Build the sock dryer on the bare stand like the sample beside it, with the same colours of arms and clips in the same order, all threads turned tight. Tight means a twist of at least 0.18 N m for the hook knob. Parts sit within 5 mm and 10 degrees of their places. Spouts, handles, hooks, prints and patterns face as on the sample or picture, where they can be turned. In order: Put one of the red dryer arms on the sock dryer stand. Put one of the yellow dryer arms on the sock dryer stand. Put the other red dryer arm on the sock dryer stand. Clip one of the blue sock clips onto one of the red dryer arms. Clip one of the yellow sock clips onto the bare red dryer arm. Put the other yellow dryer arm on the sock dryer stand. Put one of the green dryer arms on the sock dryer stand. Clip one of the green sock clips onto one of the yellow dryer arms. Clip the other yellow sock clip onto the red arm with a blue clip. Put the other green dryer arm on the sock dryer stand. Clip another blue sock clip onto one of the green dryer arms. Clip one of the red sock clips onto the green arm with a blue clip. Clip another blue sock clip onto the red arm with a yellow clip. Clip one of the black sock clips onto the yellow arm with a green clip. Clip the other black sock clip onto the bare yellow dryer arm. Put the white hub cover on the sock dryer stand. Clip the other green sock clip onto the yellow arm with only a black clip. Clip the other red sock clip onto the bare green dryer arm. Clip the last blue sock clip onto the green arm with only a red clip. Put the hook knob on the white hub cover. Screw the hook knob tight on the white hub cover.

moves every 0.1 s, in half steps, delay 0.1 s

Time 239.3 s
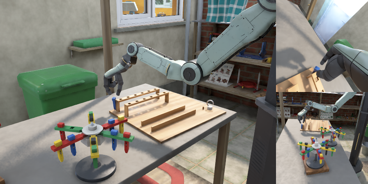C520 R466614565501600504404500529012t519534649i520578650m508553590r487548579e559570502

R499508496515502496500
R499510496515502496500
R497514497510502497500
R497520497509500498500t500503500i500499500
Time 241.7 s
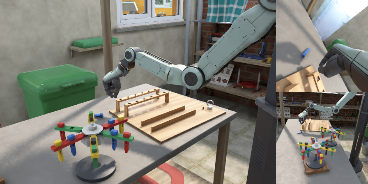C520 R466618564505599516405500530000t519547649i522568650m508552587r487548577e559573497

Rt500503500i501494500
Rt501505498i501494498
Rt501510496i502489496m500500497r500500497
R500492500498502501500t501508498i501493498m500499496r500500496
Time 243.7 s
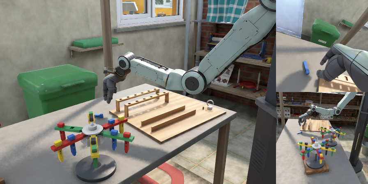C520 R457620556479597490459500591011t519534648i520577651m508552590r487548580e558575490

R493510488496534514500
R493510488497532515500t500501500
R491510486497532515500
R491512486497534515500
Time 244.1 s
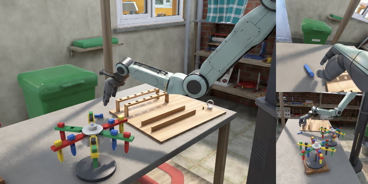C520 R455623554464593495487500599010t519535648i520577651m508552590r487548580e558578485

R491510486500534516500
R491510486501532517500
R491510486501532517500
R493518485502532514500
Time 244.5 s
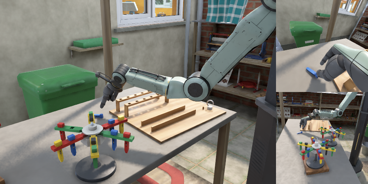C520 R453624552453588505510500600010t519535648i520577651m508552590r487548580e558578481

R491526486503530513500
R492532491502522509500
R496532495501512504500
R500522500
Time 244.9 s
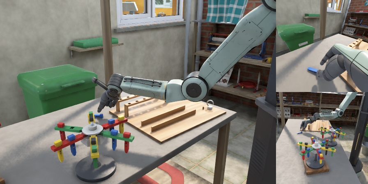C520 R450630550448584516529500596010t519535648i520577651m508552590r487548580e555577478

R502510499
hold
hold
hold
R503510500
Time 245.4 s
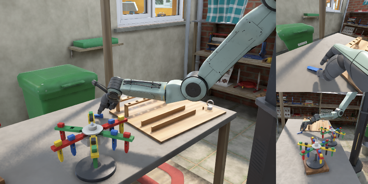C520 R451632549448584516530500596010t519535648i520577651m508552590r487548580e554577478

R506520500
R504524499
R502524499i500497500
R500522500t500504501i501494500
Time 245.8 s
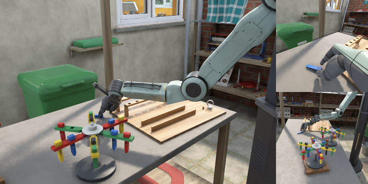C520 R451636549448584516530500596010t519535648i520577651m508552590r487548580e554577478

R500518500i501493500
R500510500t500504500i501493500
Rt500506500i501493500
Rt499503499i500497499
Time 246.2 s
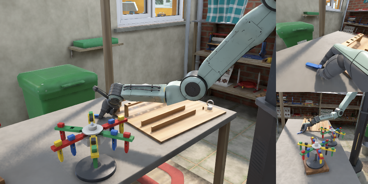C520 R451639549448584516529500596004t520538649i521571651m508552590r487548580e554577478

Rt500510497i502491496m500500498r500500498
Rt501517494i503484493m500499496r500500496
Rt501522492i504479491
R501500502i503480493m500500496r500500496
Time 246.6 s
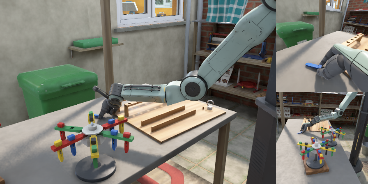C520 R451640549448584516529500596001t520540649i522569650m508552588r487548578e554577478

R501488502i503480492m500500496r500500497
R502470499500498500500t501517495i502483494m500500496r500500497
R500446487499490496500t502510498i501488496m500500496r500500497
R498432476498480488500t502508498i501490497m500500496r500501497
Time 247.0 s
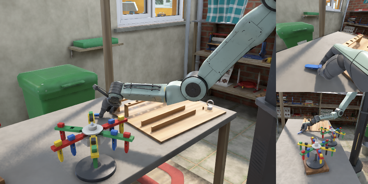C520 R451636549448584516529500596000t518541648i522569650m508552583r487548574e555577478

R495436470498472486500t503509497i502489496m500500496r500501497
R493452467498468486500t503512496i502487495m500500496r500501497
R492462465500466484500t503514496i503485495m500501497r500501497
R493464464501466483500t503517495i503484494
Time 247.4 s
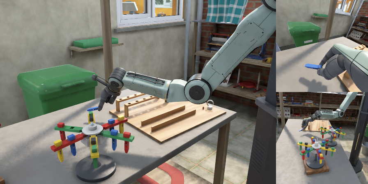C520 R451624542455589505510499600001t519540648i522569650m508552578r487549570e557580477

R495466463501466483500t502515496i502486496m500502499r500502499
R495466463501466483500t502509498i501491497m500501499r499502499
R493466464503466485500
R492468462504468486500
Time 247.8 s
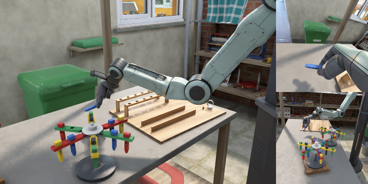C520 R450615533468595495480498598002t519540649i522569651m508554576r486552568e557579476

R492468462506468485500
R493468461507466484500
R495470463508466485500
R495470463508466488500
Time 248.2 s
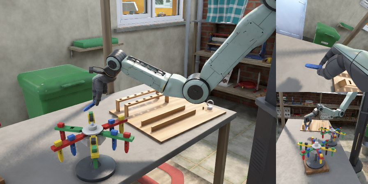C520 R448608524481598494455497589002t520540649i522569650m508554576r486552567e554578475

R493470461508468488500
R495470460510468487500
R495472460511466488500
R495472460512466490500
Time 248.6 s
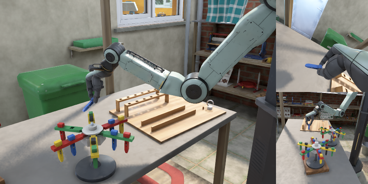C520 R448602515492600498434496575002t520540649i522569650m508554576r486552567e552577473

R495472460512468490500
R495472460511468491500
R495474460512468493500
R496474459515466493500
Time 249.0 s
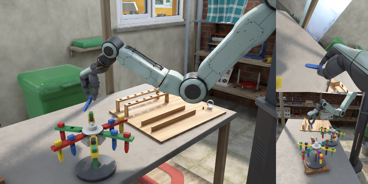C520 R447596508499600506418495558002t520540649i522569650m508554576r486552567e551576471

R496474459515466493500
R498474460513468494500
R498476460515468496500t503510497i501491497
R498478460516466497500
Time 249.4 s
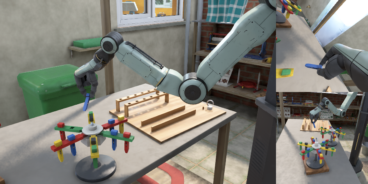C520 R446590498501598519405495531002t520540649i522569650m508554576r486552567e549576467

R498478457514466498500
R499476459514468498500
R499478462516468500500
R498480460516466500500
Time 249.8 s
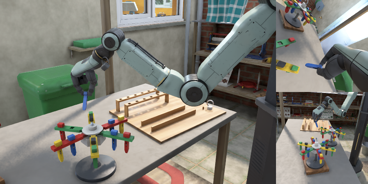C520 R445585490497596529401494508002t521540649i521569650m508554576r486552567e550576465

R501480460514466501500
R501480460515468503500
R501482460515468506500t500509497
R501480460514466504500
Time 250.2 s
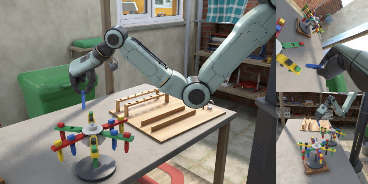C520 R444580482487591539402494481002t521540649i521569650m508554576r486552567e551578462

R500482463514466504500t500510497i501489497
R500484463514468507500i502490497
R502484462512468508500t501513497i502488496
R502484462512466508500t501515496i502485495
